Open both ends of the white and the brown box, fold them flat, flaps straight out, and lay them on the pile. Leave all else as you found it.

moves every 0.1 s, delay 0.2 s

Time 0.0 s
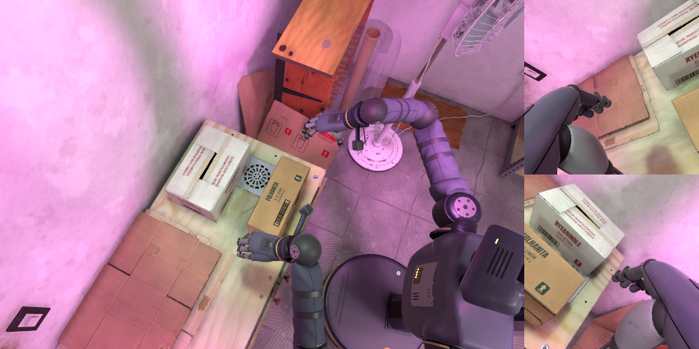C568 R544748383500600500404500527096t515488623i521606624m504606625r487607622l472604602e627746405 L496749297500600500596500473096t515512623i521394624m504394625r487393622l472396602e528728215

hold
B503500494
B510500479
R500500501 B519499461
L498501504 B525499449
R499502504 B527499449
B523499457
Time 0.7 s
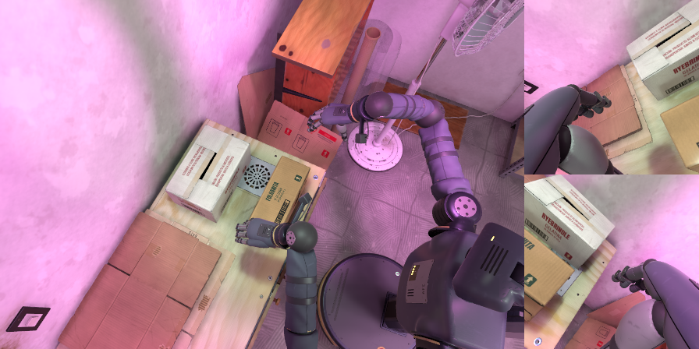C568 R549747392500600500406500535096t515488623i521606624m504606625r487607622l472604602e631746407 L494748310500600501594500465096t515512623i521394624m504394625r487393622l472396602e521728223

R501499498 B514500472
hold
R501497495 L502498494
hold
R499500500
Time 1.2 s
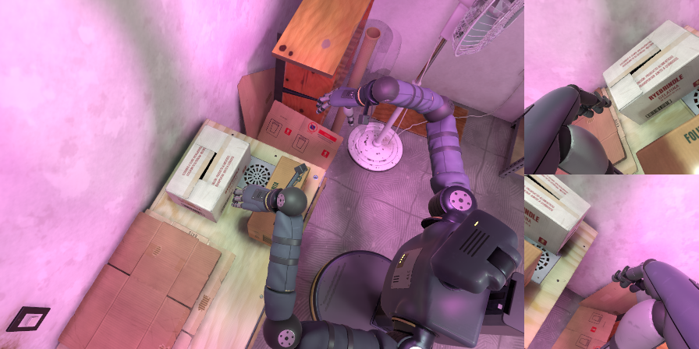C568 R556748405500600500411500545096t515488623i521606624m504606625r487607622l472604602e641746410 L492749330500600500589500455096t515512623i521394624m504394625r487393622l472396602e508728243

hold
L500500502
hold
hold
hold
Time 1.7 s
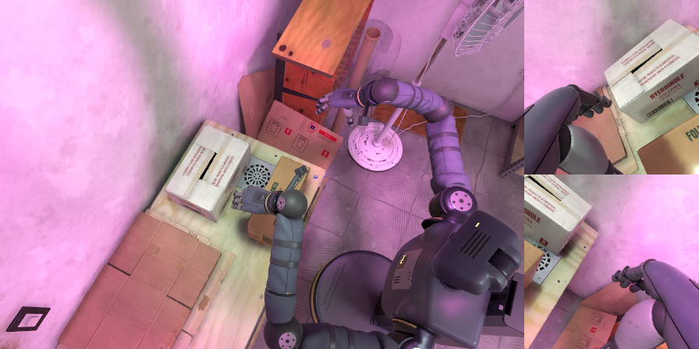C568 R555748404500600500411500545096t515488623i521606624m504606625r487607622l472604602e640746410 L492749329500600500589500455096t515512623i521394624m504394625r487393622l472396602e508728242

hold
Lt502499500i500499499
Lt527482502i501494497m500494499r500498500
Lt554452492i503477488m500480496r499489496l498497498
Lt556424473i504470481m500466488r497476488l495493495
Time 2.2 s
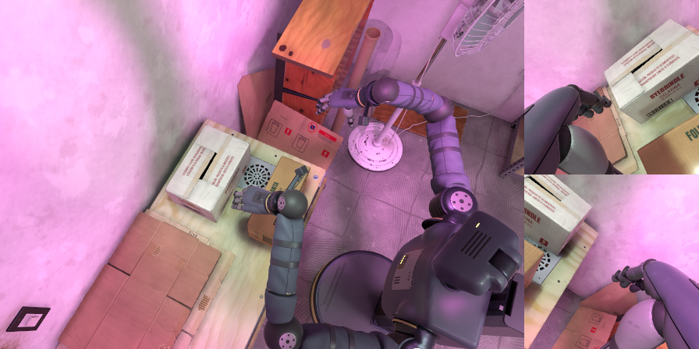C568 R555748404500600500411500545096t515488623i521606624m504606625r487607622l472604602e640746410 L492749329500600500589500455096t517511623i521394624m504394625r487393622l472396602e508728242

Lt525412455i504474480m500467484r496472483l491486489
Lt489428459i503486487m501479486l490484486
Lm501490491r498488490l493489489
Lt482483491i501495495m500492492r499492492
Lt491495498i500496496r499494494l499499499
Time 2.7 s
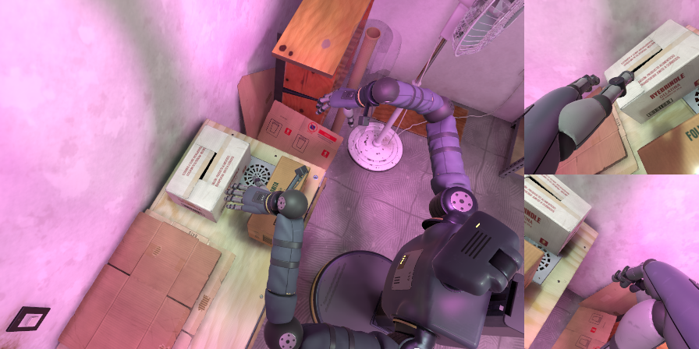C568 R555748404500600500411500545096t515488623i521606624m504606625r487607622l472604602e640746410 L492749329500600500589500455034t569406579i526361601m504353609r483362605l462382591e508728242

Ll499497497
Ri498500500m500487500r500495501 Lm500499499l500499498
Ri496500500m500461491r500472499l501485506
Ri495500500m501444468r501440477l505454502
Rm502454454r502442452l507437477 Ll499496495
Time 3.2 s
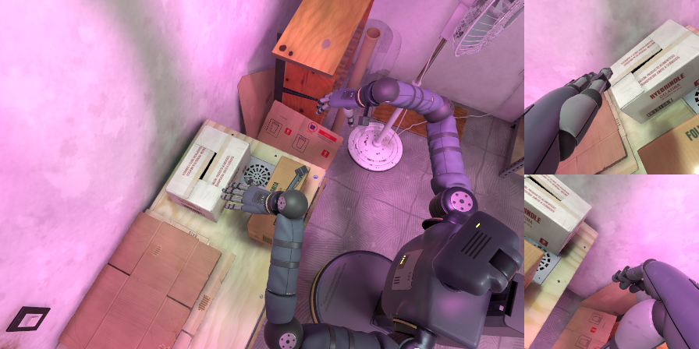C568 R555748404500600500411500545096t515488623i520606624m504598625r487603622l472604602e640746410 L492749329500600500589500455030t555396575i527356597m504347602r482355598l461380589e508728242

Ri498500500m502477460r505467448l506453454
Rr503493468l504482458
Rr500499492
Rm500500498r500500498l501500496
R500503493497499500500t500506501i500494501r499500498l501501497 L506501504502501496500
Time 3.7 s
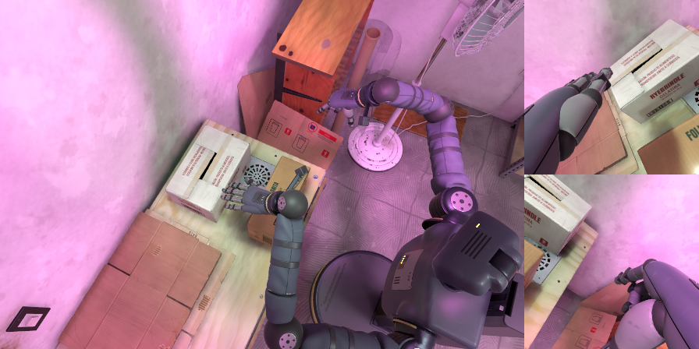C568 R555748404500600500411500545072t515488623i516605624m506543575r491540568l478538564e640746410 L492749329500600500589500455030t555396574i527356597m504347602r482355598l461380589e508728242

R499512478489498498500t500512501i500489501 L522505515508503486500
R498520465483497497500t500513501i500488501l500501498 L536509524512504478500
R497523460480497497500t500511498i499486493 L540510527513504475500
R498522459479497497500t500511492i500486487 L539507526513504474500
R499520458479497496500t501513483i501488483 L538502524513503473500
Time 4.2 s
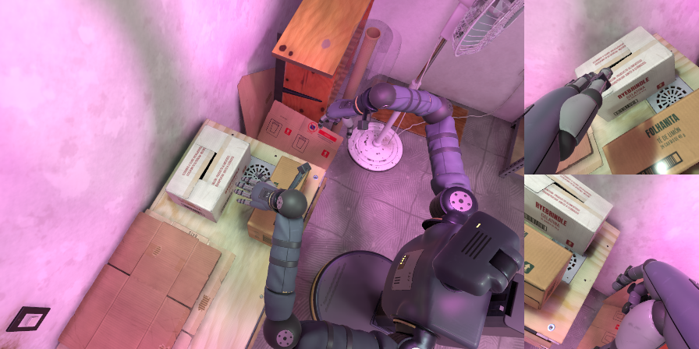C568 R555754392503598482409510541053t515500624i515593625m506543574r490540566l479539560e640748410 L504751337523597512586486450030t555396574i526356597m504347602r482355598l461380589e507733244

R501518458479497495500t500510485i501490489 L537497522513501472500
R503517457478498494500t500511490i501491495 L536493519512500472500
R505515457477499494500t500509496i500497499 L534490517510500472500
R507513458476499493500t500503499i500496500 L531486516509499472500
R508511459476499492500t500502500i500498500 L527483514509498471500
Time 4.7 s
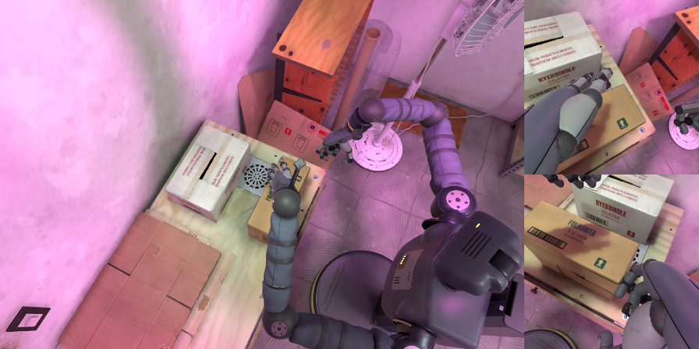C568 R556764368513583445410533528025t516518607i517573608m506543574r490540566l479539560e639753410 L526749350567567531569458441030t555396574i526356597m504347602r482355598l461380588e507746249

R509508460476500490500 L524481512508498471500
R509506462476500489500t501500500e502509499 L520479511506497471500
R509504464476501489500t501503499i501495499m500500499r500500499l500500499e505508499 L516477510506496471500
R510501467476501488500t500500499i500499499m500501500l500499500 L513476510505496471500
R510499470476501487500t500501500i500501500m500500501 L509476509504497470500
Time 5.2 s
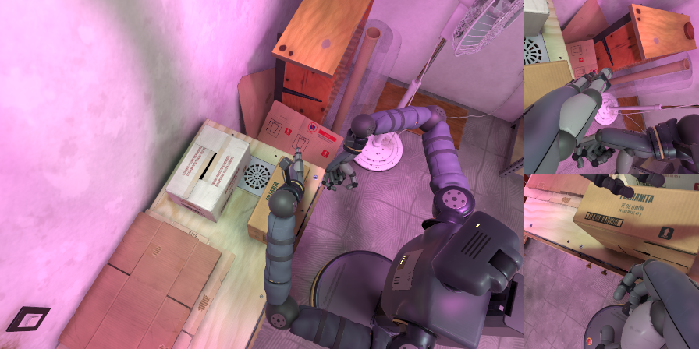C568 R561767344525547415418557507020t517522607i517570608m506543574r490540566l479539560e640759410 L540737358589518541542436435030t555396574i526356597m504347602r482355598l461379588e509758255

R509498472476501486500m500500501 L504476508503497470500
R508497475477501486500r500500501 L499477507502496470500
R507495478477500486500l500501500 L496477506501495470500
R506494481477500485500 L494479506501496471500
R505494484478500485500 L491481506500496471500
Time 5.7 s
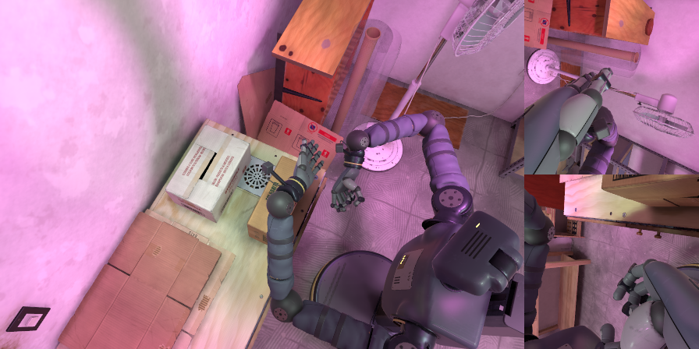C568 R566764328529498404435573479019t517523607i517570607m506544575r490540566l478538560e642765408 L542722363581465547507426433030t555396574i526356597m504347602r482355598l461379588e513768259

R504493488479500484500 L486484507499496470500
R502493491479500484500l501500500e501511497 L483486506498496470500e509515506
R501493493478499484500e501511497 L481488506498496471500e508513505
R500494495479499483500 L480490506498496471500
R499495498479498483500 L478494506497497470500
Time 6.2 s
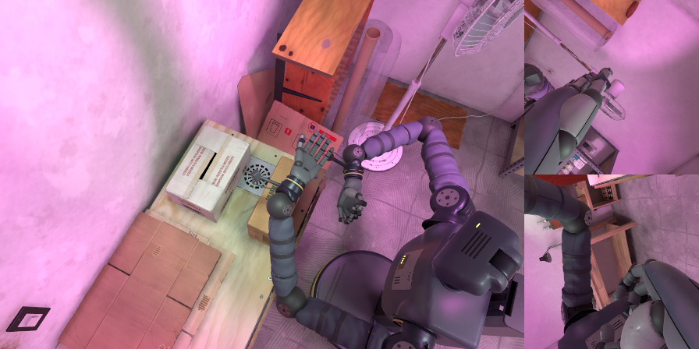C568 R568759322522451415458574447019t517523607i517570607m506544575r490540566l479539560e643773407 L534711366546429553471431433030t555396574i526356597m504347602r482355598l461379588e517777262

R498496501479498483500 L477498506496497470500
R496496504479498483500 L475502506495497470500
R495497506479497483500 L475506506495497471500l500501500
R494499508479497483500 L475509506495498471500
R493501509480497483500 L475511506494498471500l499498497
